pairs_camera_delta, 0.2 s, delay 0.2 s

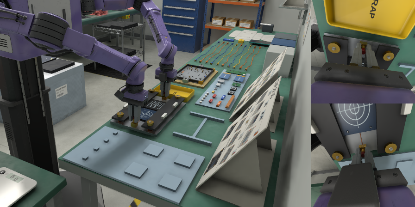R -84 58 1127, -4 90 44, 90 22 -37, 13. L 46 -51 1372, -4 90 43, 90 22 -38, 13. Base. Camera 597, 4 -90 -44

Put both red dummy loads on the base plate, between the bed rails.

R: position x=+0 y=+3 z=+2 rotation rx=-0.2 ry=+0.1 rz=-0.2 grip=-13 | L: position x=+0 y=+0 z=+0 grip=-13 | base forward=+0 left=+0 turn_left=+0.0
